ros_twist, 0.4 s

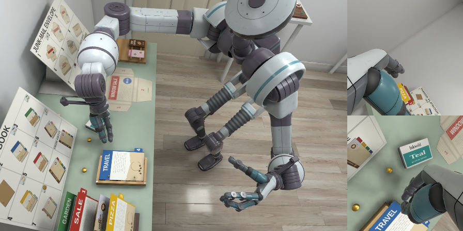R 794 23 884, 13 72 -68, -37 -60 -71, 6, tips 25 64 147, 29 90 156, 5 90 156. L 516 418 1033, 65 -76 8, -75 -65 -13, 119, tips 21 13 152, 30 -130 154, 6 -130 154. Base. Camera 928 509 1773, -41 -42 -81, -84 52 15

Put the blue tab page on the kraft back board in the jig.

right_twist: {linear: {x: 0.066, y: 0.053, z: 0.093}, angular: {x: -0.20, y: -0.57, z: 0.08}}
right_gripper: {position: 0.007}
right_thumb: {thumb_x: 0.000, thumb_y: 0.000, thumb_z: 0.000}
right_index: {index_x: 0.003, index_y: 0.003, index_z: -0.002}
right_middle: {middle_x: 0.001, middle_y: 0.002, middle_z: -0.001}
left_twist: {linear: {x: 0.000, y: 0.000, z: 0.000}, angular: {x: 0.00, y: 0.00, z: 0.00}}
left_gripper: {position: 0.119}
left_thumb: {thumb_x: 0.000, thumb_y: 0.000, thumb_z: 0.000}
left_index: {index_x: 0.000, index_y: 0.000, index_z: 0.000}
left_middle: {middle_x: 0.000, middle_y: 0.000, middle_z: 0.000}
cmd_vel: {linear: {x: 0.000, y: 0.000}, angular: {z: 0.000}}
